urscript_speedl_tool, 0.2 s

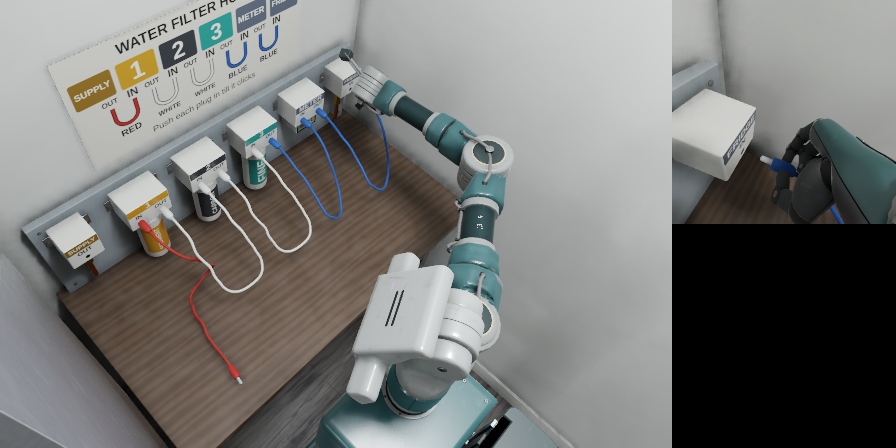R 167 957 1031, -26 93 27, 72 0 70, 2, tips 17 35 106, 18 58 108, 7 45 63, -10 43 56, -22 42 51. Base. Camera 1916, 8 83 55, 100 -9 0

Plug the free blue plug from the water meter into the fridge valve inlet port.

speedl(in_tool([0.057, 0.002, 0.018, 0.02, -0.13, -0.07]), a=5)
rq_move(255)
set_thumb([0.000, 0.000, 0.000])
set_index([0.000, 0.000, 0.000])
set_middle([0.000, 0.000, 0.000])
set_ring([0.000, 0.000, 0.000])
set_little([0.000, 0.000, 0.000])
set_base([0.000, 0.000, 0.00])
